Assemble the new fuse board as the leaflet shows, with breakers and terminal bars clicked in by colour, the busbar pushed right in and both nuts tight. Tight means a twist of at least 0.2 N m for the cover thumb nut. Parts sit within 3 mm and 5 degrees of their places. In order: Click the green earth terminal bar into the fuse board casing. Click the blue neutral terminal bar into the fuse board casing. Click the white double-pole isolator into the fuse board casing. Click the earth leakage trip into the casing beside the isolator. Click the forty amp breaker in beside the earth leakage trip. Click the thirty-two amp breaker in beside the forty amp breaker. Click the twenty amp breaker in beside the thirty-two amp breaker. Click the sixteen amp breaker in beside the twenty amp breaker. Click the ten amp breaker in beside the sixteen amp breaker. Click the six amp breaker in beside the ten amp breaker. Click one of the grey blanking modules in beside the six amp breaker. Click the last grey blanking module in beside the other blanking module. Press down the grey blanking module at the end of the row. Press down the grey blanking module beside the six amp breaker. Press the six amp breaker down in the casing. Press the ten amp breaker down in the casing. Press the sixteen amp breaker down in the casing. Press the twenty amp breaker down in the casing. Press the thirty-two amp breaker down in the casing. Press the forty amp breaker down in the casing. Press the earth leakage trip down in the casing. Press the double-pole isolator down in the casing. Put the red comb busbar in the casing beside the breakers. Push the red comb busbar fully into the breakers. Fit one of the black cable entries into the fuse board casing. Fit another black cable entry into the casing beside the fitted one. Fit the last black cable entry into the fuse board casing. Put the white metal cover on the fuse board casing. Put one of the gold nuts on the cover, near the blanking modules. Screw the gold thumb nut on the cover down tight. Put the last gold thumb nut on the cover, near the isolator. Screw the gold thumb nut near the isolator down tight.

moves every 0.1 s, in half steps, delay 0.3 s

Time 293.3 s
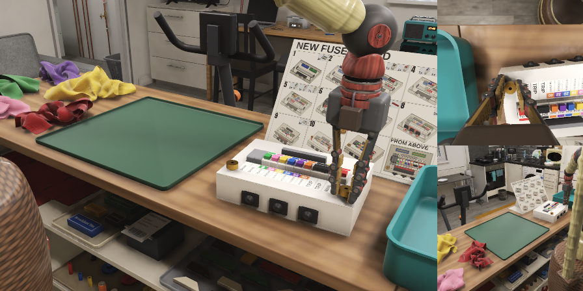C525 R560596418500600500430500572023e464484412

hold
hold
R498500502500500500510
R498500502500500500509
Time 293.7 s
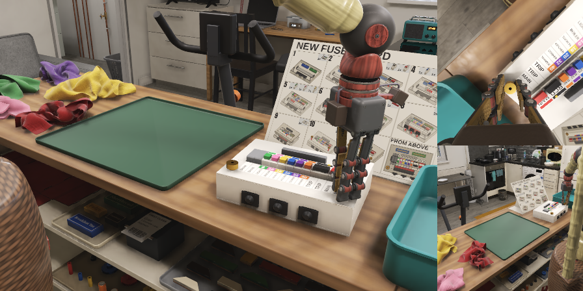C525 R559596419500600500470500595023e463484412

hold
hold
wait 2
R498494500500474500500
R503494503500426500500
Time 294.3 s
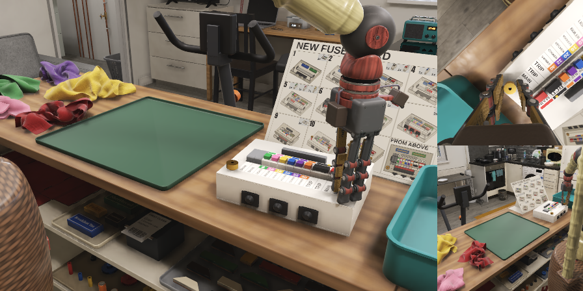C525 R560597419500600500470499595032e464484412

R505496503500388500500
R502496502500376500500
R498496500502374498500
R496494499502374498500
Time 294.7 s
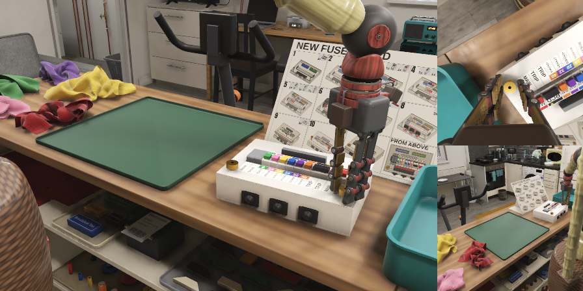C525 R561597419500600500432500574032e464485413

R496496499502372500500
R496496499500372500500
R498496500500372500500
R498496500500374500500
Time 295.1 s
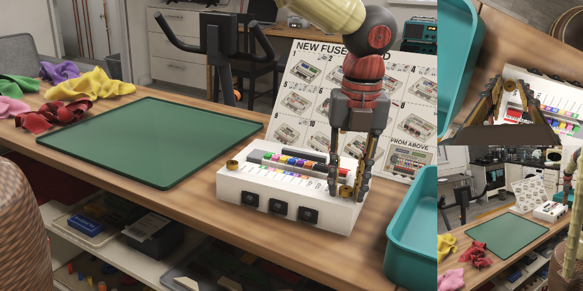C525 R561597419500600500400500494032e464485412

R498496500502374500500
R498496500502374500500
R498494500502374500500
R498496500500372500500
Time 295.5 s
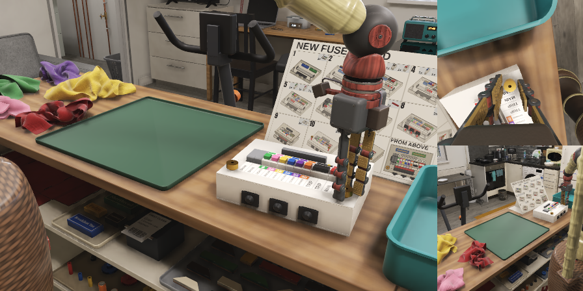C525 R561597419500600500442500419032e464485413

R498496502500372500500
R498496502502374498500
R498496502502374498500
R496496499500374500500
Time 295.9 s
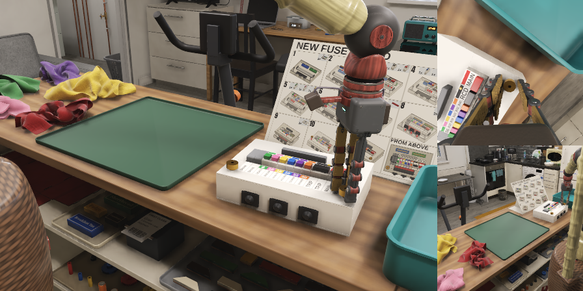C525 R561597419500600500527500404032e465485413

R496496501500372500500
R498496502500372500500
R498496502502372500500
R498494502502374500500
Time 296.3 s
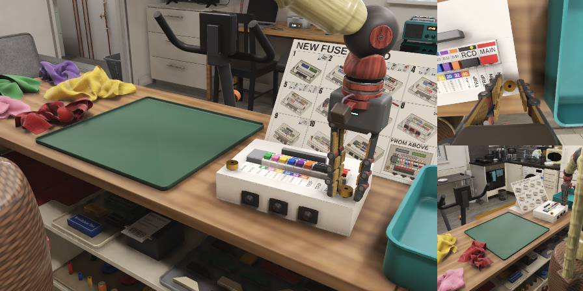C525 R561597419500600500592500460032e465485413

R496494501502374498500
R496496501500374498500
R496496501500374500500
R496496501500372500500
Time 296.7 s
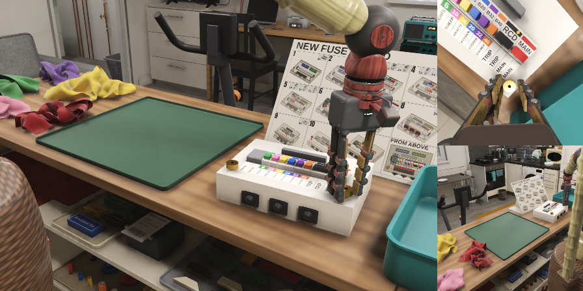C525 R561597419500600500588500547032e465485413

R496496499502400500480
R496496499502448500500
R498496500500484500500
hold
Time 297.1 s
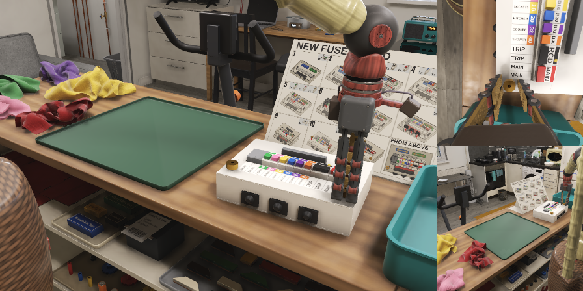C525 R561597419500600500525500597032e464485413

hold
hold
hold
hold
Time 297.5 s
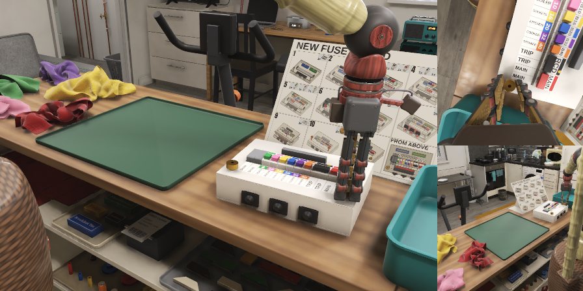C525 R561597419500600500518500598024e465485413

hold
hold
R496494501500528498500
R496494501500574498500
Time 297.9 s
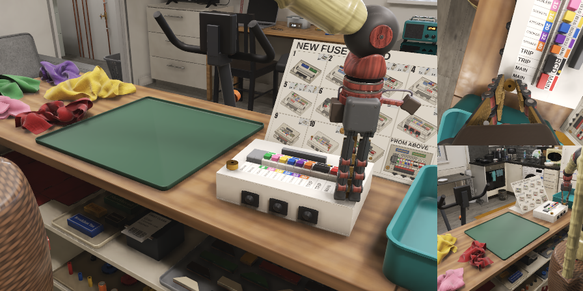C525 R561597419500600500518500598023e465485413

R496496501500612500500
R498496500500626500500
R498496500498628500500
R498494500498626500500
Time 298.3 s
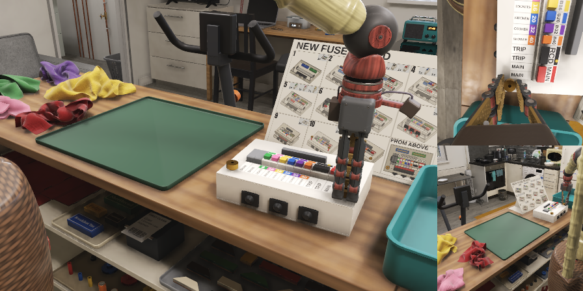C525 R561597419500600500566500575023e464485413

R498494502500626500500
R498494502500628500500
R498496502500628500500
R498496502500626500500
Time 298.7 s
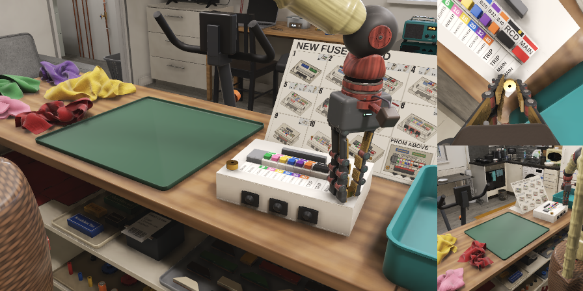C525 R561597419500600500600500507023e464485413

R498496500500626500500
R498496500498628500500
R498496500498628500500
R498494502500628500500
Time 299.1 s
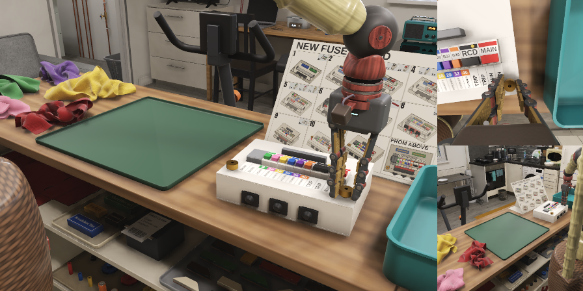C525 R561597419500600500568500427023e464485412

R498494502500626500500
R498494502498626500500
R498494502498626500500
R498494502498628500500
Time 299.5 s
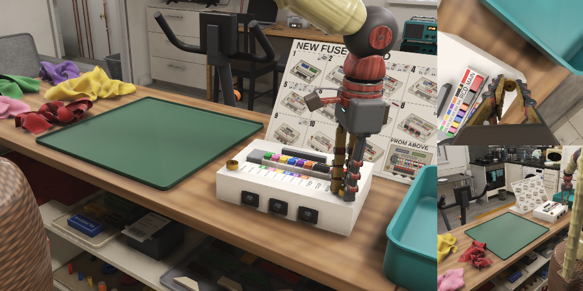C525 R561597419500600500485500401023e465485412

R498494502498628500500
R498494502498628500500
R498494502498626500500
R498494502498626500500
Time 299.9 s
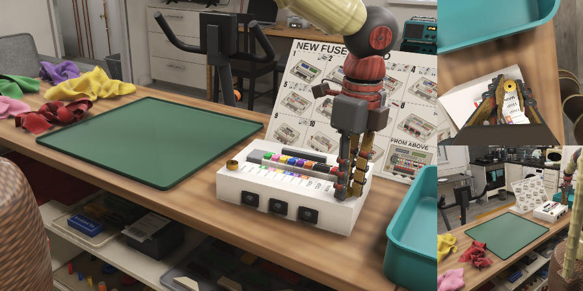C525 R561597419500600501414500450023e464485412

R498494502498626500500
R498494502498628500500
R498494502498628500500
R498494500498628500500
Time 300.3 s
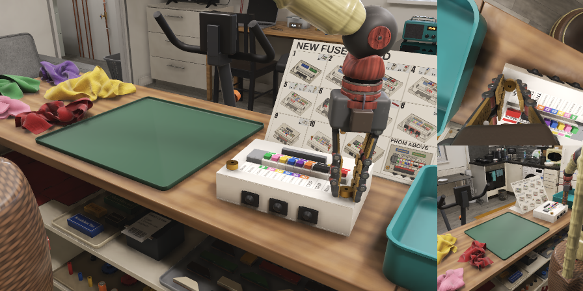C525 R561597419500600500406500535023e464485413

R498494500498600500500
R496494499500552500500
R496494501500516500500
hold
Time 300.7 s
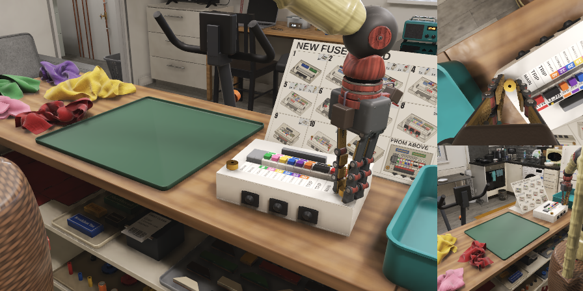C525 R561597419500600500463500593023e464485413

hold
R496494501500500500510
R496494501500500500509
hold
hold
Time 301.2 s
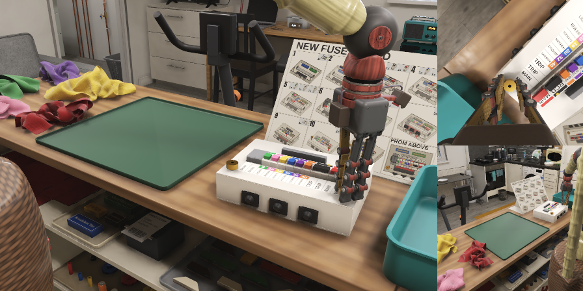C525 R561597419500600500470500595023e464485413

hold
hold
R498498500500492500500
R498498498500450500500
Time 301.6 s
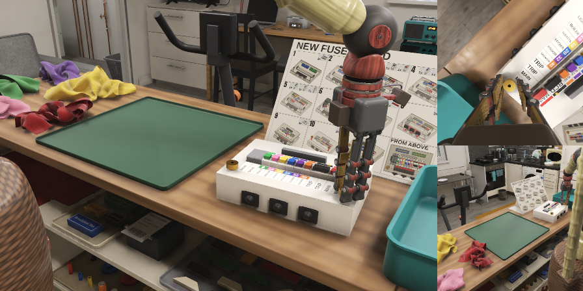C525 R561597420500600500470500595032e464485413

R496496499500404500500
R496496499500378500500
R496496501502374500500
R496496499502374500500
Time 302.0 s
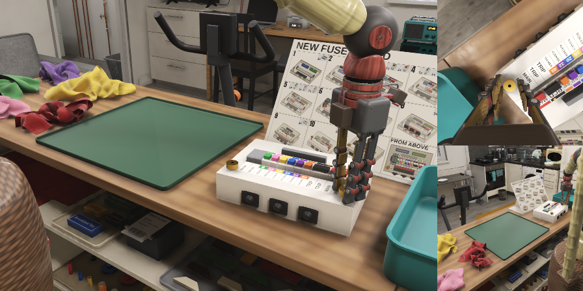C525 R561597419500600500441500581032e465485413

R496496499502372500500
R496494499500372498500
R496496499500374498500
R496496499502374500500
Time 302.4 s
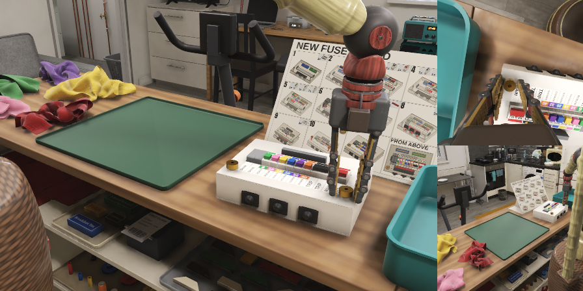C525 R561597419500600500400500505032e465485413

R496498499502374502500
R498496500500372500500
R498496500500372498500
R498494500502374500500
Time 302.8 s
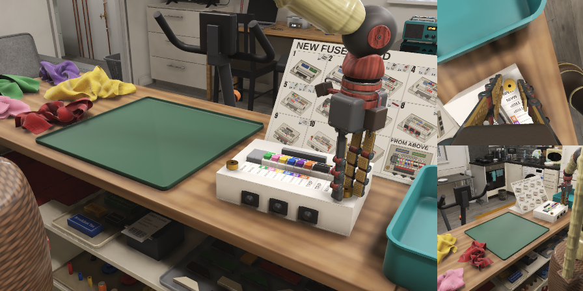C525 R561597419500600500433500426032e465485412

R498496500502374500500
R500496500500372500500
R498496502500372498500
R498494502500374500500
